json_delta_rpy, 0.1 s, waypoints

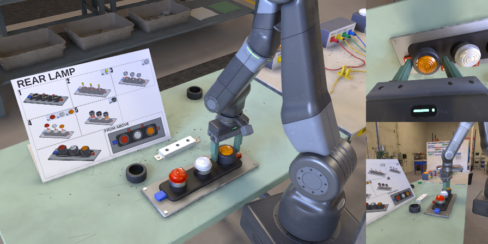R 348 83 921, 0 -1 -100, -15 99 -1, 70. Base. Camera -429 561 1700, 74 -32 -60, -38 -92 2

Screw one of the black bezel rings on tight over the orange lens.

{"arm": {"position": {"x": -0.3, "y": -0.1, "z": 0.0}, "rotation": {"roll": 0.0, "pitch": 0.0, "yaw": -0.3}, "grip": 0.48}, "base": {"forward": 0.2, "left": 0.3, "turn_left": 0.0}}
